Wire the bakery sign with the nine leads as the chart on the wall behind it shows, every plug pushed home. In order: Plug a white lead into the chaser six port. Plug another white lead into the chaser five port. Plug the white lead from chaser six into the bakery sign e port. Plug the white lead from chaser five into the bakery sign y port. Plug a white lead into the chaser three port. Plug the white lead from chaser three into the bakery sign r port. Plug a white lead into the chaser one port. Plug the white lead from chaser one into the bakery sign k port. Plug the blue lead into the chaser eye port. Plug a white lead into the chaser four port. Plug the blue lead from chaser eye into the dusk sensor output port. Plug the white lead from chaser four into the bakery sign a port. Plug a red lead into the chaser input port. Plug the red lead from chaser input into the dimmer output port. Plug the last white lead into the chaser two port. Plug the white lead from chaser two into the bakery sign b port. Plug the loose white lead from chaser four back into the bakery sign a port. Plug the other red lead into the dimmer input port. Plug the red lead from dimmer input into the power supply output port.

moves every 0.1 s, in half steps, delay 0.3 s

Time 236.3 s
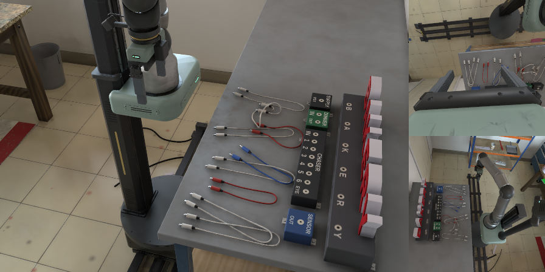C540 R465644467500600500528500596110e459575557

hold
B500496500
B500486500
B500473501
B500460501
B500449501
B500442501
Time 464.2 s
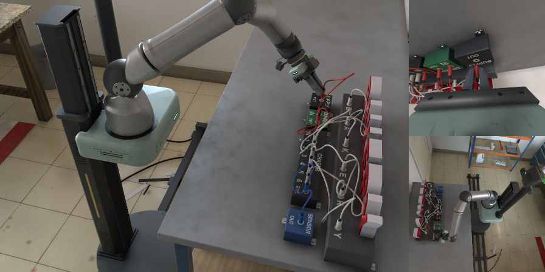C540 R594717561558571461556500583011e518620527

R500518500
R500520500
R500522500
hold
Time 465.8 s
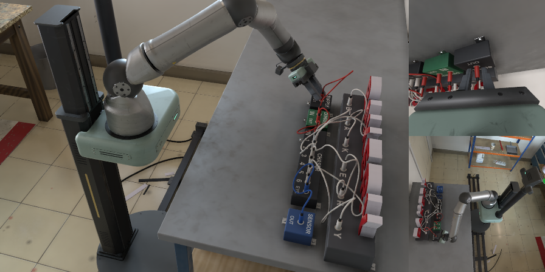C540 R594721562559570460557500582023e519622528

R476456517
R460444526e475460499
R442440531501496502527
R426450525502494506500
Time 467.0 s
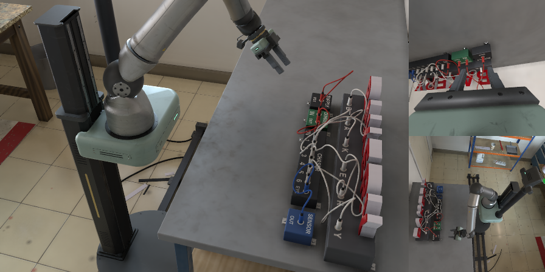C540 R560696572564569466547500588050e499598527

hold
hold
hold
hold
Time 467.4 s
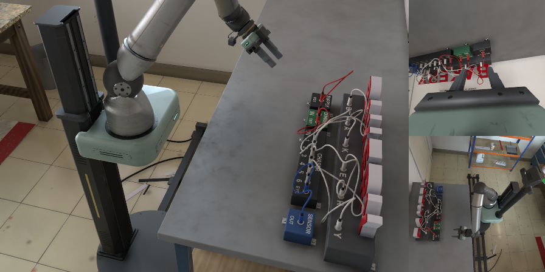C540 R555691573568564464547500588050e494594530

hold
hold
hold
hold
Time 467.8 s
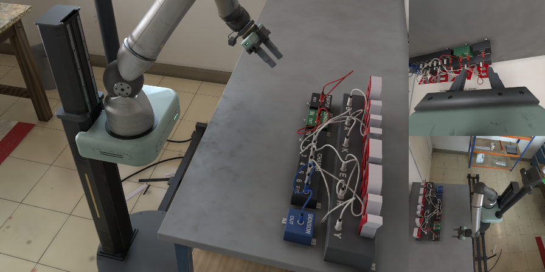C540 R555692573568564464547500588050e494594530

hold
hold
hold
hold
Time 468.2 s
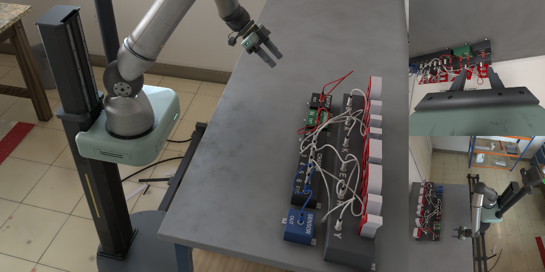C540 R556692573568564464547500588050e494594530

done
